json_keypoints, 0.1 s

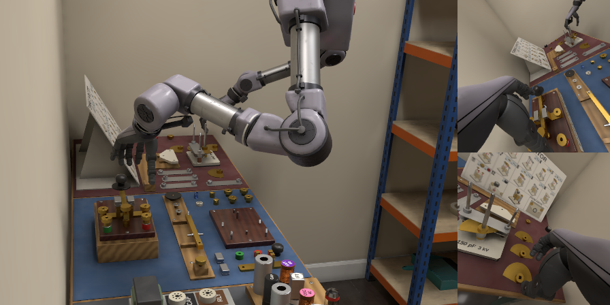R 340 -492 72, 5 1 -100, 99 12 5, 50, tips 15 14 124, 23 79 125, 5 80 125, -11 40 66, -27 37 59. L 369 289 210, 3 -4 -100, -64 77 -5, 96, tips 15 12 123, 26 -105 124, 5 -106 125, -16 -106 122, -40 -102 103. Base. Camera -25 1492 721, 14 -93 -34, -98 -17 5
{"right": {"points": [334.6, -493.5, 192.2, 305.5, -496.0, 70.6, 375.1, -487.6, 74.1], "thumb": [14.9, 14.5, 123.8], "index": [23.4, 79.5, 125.3], "middle": [5.0, 79.7, 125.1], "ring": [-11.3, 40.2, 65.6], "little": [-27.0, 37.5, 59.1]}, "left": {"points": [364.7, 293.7, 330.3, 331.6, 333.4, 207.4, 405.7, 244.4, 213.5], "thumb": [15.0, 12.0, 123.1], "index": [25.9, -105.4, 124.4], "middle": [5.0, -106.2, 125.3], "ring": [-16.1, -106.3, 121.7], "little": [-39.7, -102.0, 103.2]}, "base": [0.0, 0.0, 0.000]}

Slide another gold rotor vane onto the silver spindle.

{"right": {"points": [333.7, -508.4, 176.8, 304.9, -511.6, 55.2, 374.3, -503.8, 58.6], "thumb": [15.0, 15.2, 123.8], "index": [23.5, 79.8, 125.3], "middle": [5.0, 79.8, 125.0], "ring": [-11.5, 40.0, 65.4], "little": [-27.4, 38.1, 59.3]}, "left": {"points": [364.9, 293.9, 330.3, 331.7, 333.5, 207.4, 405.9, 244.6, 213.5]}, "base": [0.1, 0.0, 0.000]}
